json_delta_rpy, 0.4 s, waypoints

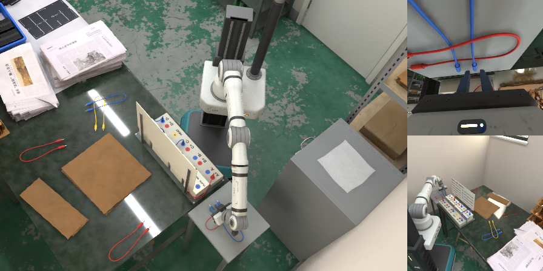R 683 6 34, -49 -43 -76, 66 -75 0, 23. Base. Camera 1343 -179 1888, -50 4 -87, -9 99 10

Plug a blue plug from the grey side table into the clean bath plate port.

{"arm": {"position": {"x": 0.3, "y": 0.2, "z": -18.3}, "rotation": {"roll": 0.5, "pitch": 0.0, "yaw": 0.6}}}
